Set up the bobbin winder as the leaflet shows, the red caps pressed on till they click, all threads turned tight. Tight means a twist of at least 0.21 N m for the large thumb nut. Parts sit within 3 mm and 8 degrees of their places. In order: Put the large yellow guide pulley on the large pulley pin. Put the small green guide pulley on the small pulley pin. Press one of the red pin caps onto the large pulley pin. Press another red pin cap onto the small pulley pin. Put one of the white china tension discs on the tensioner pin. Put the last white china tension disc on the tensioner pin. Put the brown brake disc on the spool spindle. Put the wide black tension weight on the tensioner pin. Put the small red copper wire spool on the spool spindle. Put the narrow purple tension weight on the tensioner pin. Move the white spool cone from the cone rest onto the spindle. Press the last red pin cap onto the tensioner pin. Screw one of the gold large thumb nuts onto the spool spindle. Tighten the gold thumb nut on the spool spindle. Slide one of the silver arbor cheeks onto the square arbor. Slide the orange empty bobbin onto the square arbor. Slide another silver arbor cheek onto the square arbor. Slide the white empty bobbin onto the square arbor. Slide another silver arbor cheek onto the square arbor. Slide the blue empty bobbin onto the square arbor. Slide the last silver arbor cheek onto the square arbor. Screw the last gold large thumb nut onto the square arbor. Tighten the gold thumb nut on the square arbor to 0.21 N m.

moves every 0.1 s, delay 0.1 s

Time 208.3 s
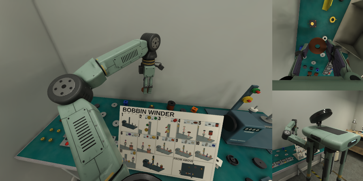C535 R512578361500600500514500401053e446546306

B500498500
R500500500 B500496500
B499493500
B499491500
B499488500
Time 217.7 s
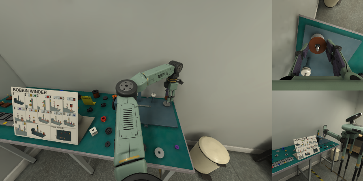C535 R560617385504600500513500401053e486566331

R500522500
R500522500
R500521500
R500517500
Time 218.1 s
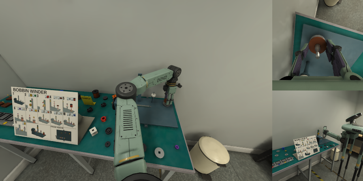C535 R560626385504600500513500401053e485570331

R500510500
hold
R500500500
hold
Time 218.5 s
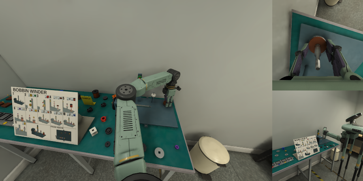C535 R560630385504600500513500401053e485571332

R500500500500500500514
hold
hold
hold
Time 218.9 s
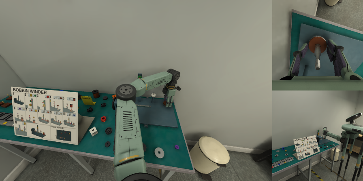C535 R560630385504600500513500401067e485571332

R500498500
R500490500
R500480500
R500468500
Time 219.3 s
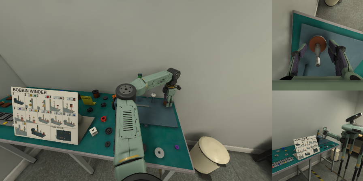C535 R560627385504600500513500401067e485570331

R500459500
R500454500
R499453497500500500475
R490461489
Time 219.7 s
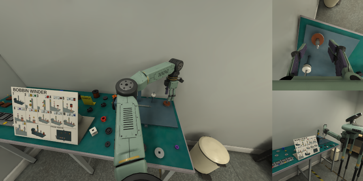C535 R560611385504600500513500401067e487563330

R480470478
R470481467
R465490461
R463496458499500501500
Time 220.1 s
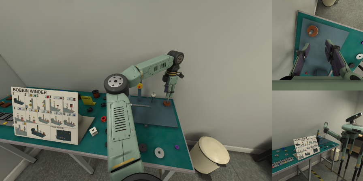C535 R549599373504600501513501401042e472555324

R462497457
R461497457
R460497457
R459499458
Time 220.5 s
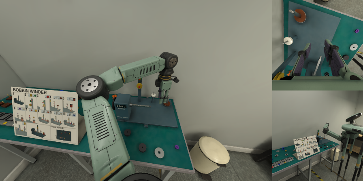C535 R536598358503600501513501401042e457553317

R458502461499499501500
R456506464
R454508466
R454510469498500501500
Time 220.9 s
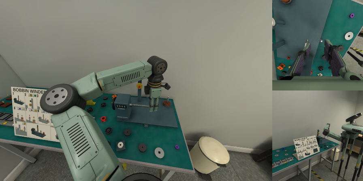C535 R516599340503600501514501401042e435555300

R453512470
R452513470
R451513471e468512448
R451514473e472506442
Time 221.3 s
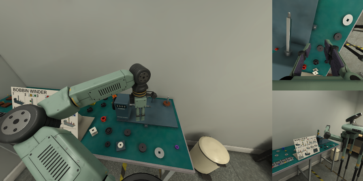C535 R496604329502600500514500401042e420561281

R451516474e476509441
R451517474499500501500e480515442
R451517475e486507438
R452516476e491506438
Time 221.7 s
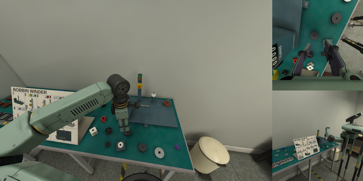C535 R476611318502600500513500401042e412565256

R452517476500499501500
R458523479
R466528483
R479527490
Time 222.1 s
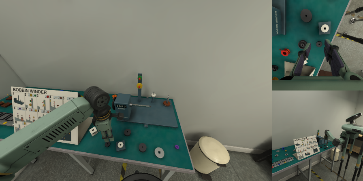C535 R460618310501600500514500401042e410570238

R491521496
R499511500
R500504500500500501500
hold
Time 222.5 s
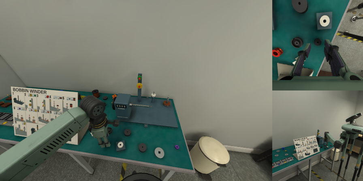C535 R457625308501600500514500401042e410576232

hold
R500507500
R500514500
R499519500
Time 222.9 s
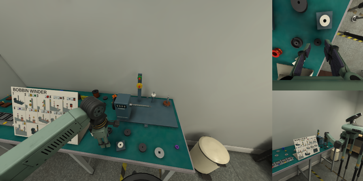C535 R457627308500600500514500401042e410576232

R499520499
R499517499
R500511500
R500506500
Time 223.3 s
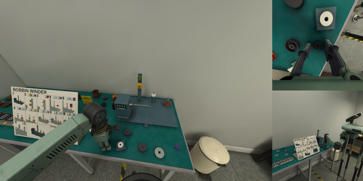C535 R456634308500600500514500401042e410580231

hold
hold
R500499500500500500478
hold
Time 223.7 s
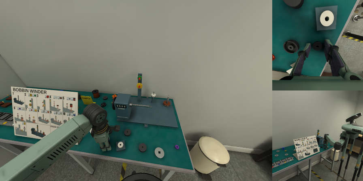C535 R456635308500600500514500401042e410581231

hold
hold
hold
hold
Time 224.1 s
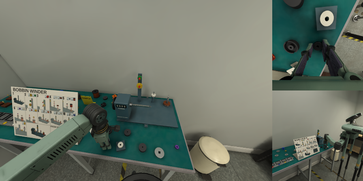C535 R456635308500600500514500401028e410581231

hold
R500500500500500500490
hold
hold
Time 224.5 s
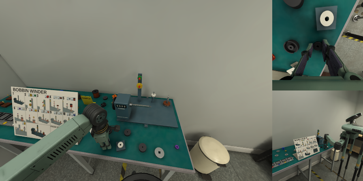C535 R456635308500600500514500401028e410581231

hold
hold
R500491500
R500480501
R502464502
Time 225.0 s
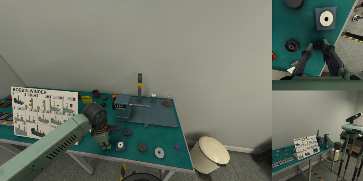C535 R456631308500600500514500401028e410579231

R506455504
R517455510
R529461518
R539469525
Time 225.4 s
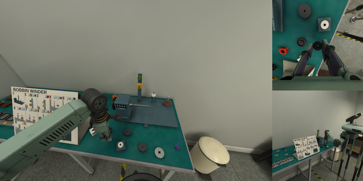C535 R463614312500600500514500401028e410568240

R543475528
R545479528
R544479529501501500500
R542481533
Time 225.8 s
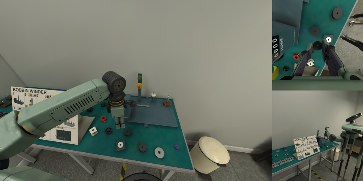C535 R479605322500600499514499401028e413559258

R540484537
R538488541
R535491544
R533493546
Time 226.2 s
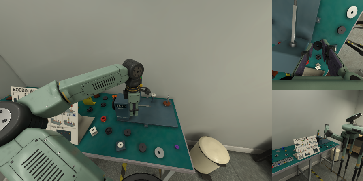C535 R497599340500600499513499401028e427549285

R532493547
R531494547
R531494547
R531494547
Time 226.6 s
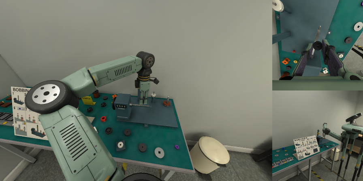C535 R510596359500600499513499401028e442547303

R531494547
R530495547
R530495547501501500500
R529495546
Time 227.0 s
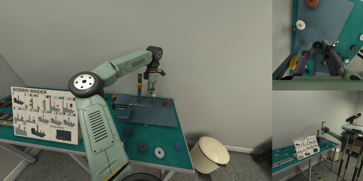C535 R524593378500600499513499401028e460548317

R526496543
R519497533
R512498522
R504500511
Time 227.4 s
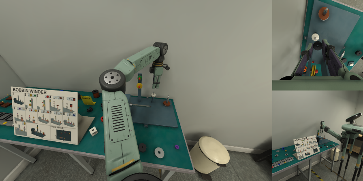C535 R532591391500600499513499401028e475550323

hold
R499501501
hold
R500501500
R500508500500500501500
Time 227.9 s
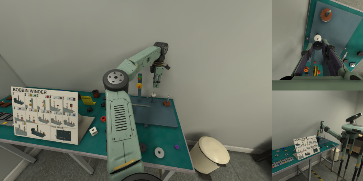C535 R533591393500600500513500401027e478550324

R500516500500500502500
R499523500501500502500
R499524500
R500518500
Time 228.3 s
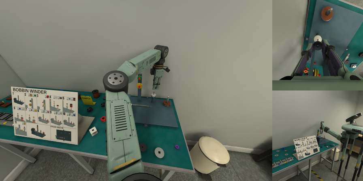C535 R533598393497600501513501401028e476553325

R500511500
R500509500
R500509500
R500511500
